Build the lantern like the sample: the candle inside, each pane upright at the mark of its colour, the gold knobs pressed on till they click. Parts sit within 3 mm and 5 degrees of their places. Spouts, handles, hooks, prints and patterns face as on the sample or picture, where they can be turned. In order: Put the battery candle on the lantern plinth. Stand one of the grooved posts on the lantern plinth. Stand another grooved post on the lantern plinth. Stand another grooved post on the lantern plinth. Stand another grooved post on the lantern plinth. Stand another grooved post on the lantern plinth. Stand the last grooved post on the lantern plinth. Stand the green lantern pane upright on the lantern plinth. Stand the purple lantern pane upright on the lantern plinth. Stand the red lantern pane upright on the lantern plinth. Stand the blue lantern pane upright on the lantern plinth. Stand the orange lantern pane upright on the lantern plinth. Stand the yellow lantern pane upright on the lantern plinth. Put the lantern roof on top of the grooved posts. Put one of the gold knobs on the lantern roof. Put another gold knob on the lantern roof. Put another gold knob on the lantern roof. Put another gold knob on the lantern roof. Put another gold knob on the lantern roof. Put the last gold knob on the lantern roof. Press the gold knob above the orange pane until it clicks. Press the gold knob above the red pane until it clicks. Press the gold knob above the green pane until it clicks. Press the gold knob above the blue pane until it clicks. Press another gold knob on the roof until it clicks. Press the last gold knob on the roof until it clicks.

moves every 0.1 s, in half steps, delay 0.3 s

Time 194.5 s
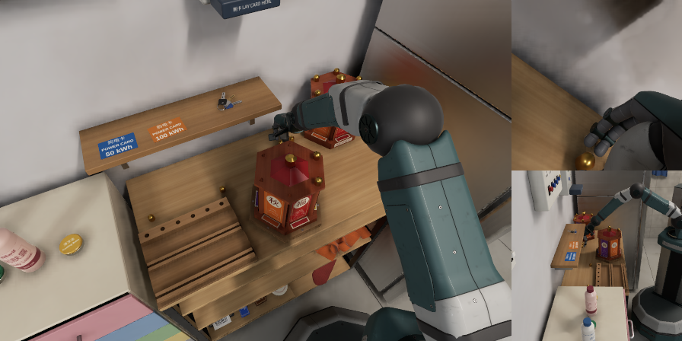C553 R520675411500600500474500597026t515526624i524567625m506567625e548566319

Rt500503500i500496500m500496500
hold
Rt500503500i500496500m500495500
Rt500503500i500496500m500495500
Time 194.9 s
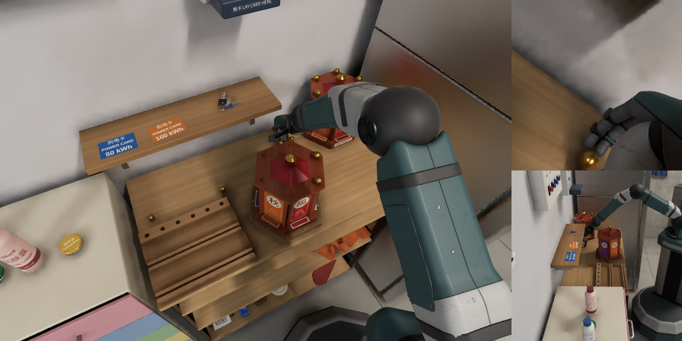C553 R520675411500600500474500597026t515526624i524567625m506567625e548566319

Rt500503500i500496500m500495500
Rt500503500i500496500m500495500
Rt500503500i500495500m500495500
Rt500498500i500495500m500501500
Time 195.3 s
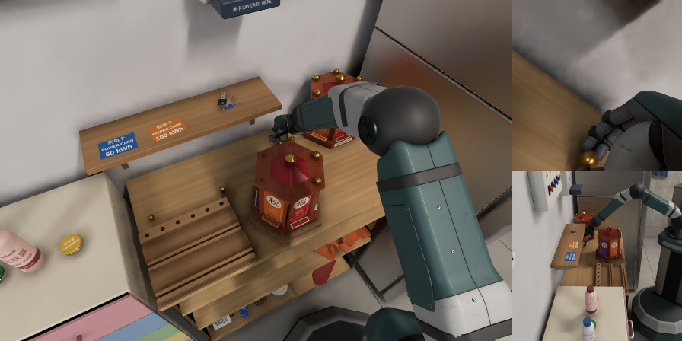C553 R520675411500600500474500597016t515530624i524561625m506561625e548566319

Rt500501500i499500500m500499500
Rt501508498i499499499m500496498
Rt502514496i499497498m500494497
Rt501510498m500495498
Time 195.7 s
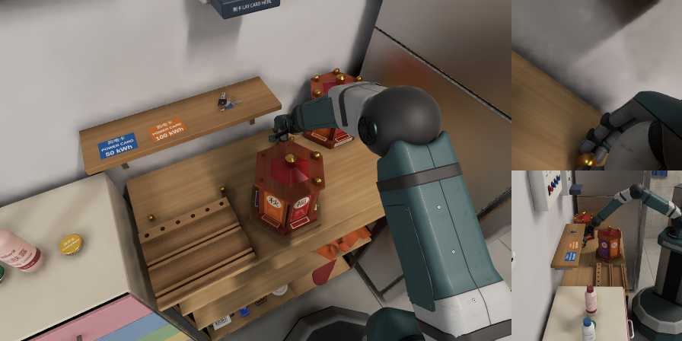C553 R520675411500600500474500597013t515529624i524557626m506558626e548566319

Rt501510497i499495498
Rm499495498
hold
hold
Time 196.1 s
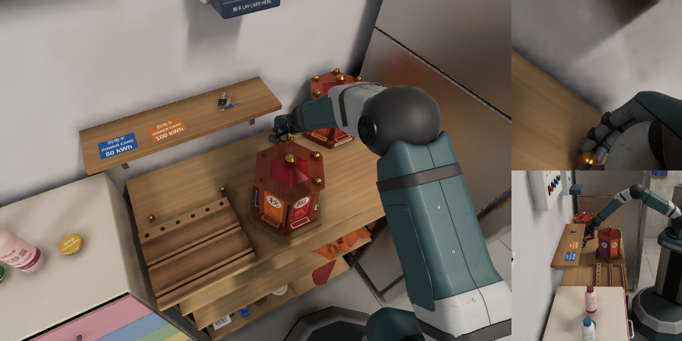C553 R520675411500600500474500597010t516532624i524558625m507557625e548566319

R500476497
R503450494500500500500
R509424480
R517416465
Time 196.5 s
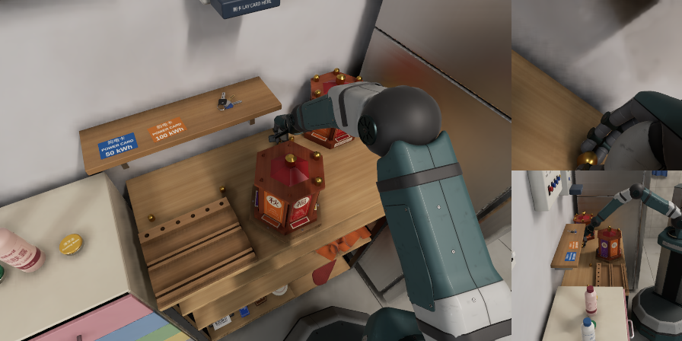C553 R520675411500600500474500597010t516532624i524558625m506557625e548566319

R523410451500502500500t500510497
R526412443t500512496i499494498m500494497
R524414438t500513496m500493497
R519414438t501514496i499493498
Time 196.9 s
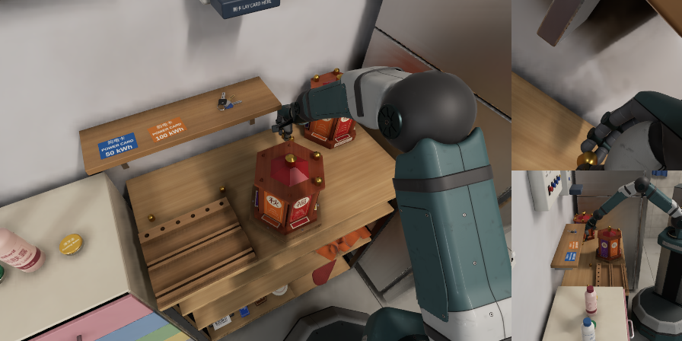C553 R522660406500600501475499597010t516532624i524558625m506557625e550556313

R510414435
R500416434497496500500
R483426433499492499500
R467436433499490499500
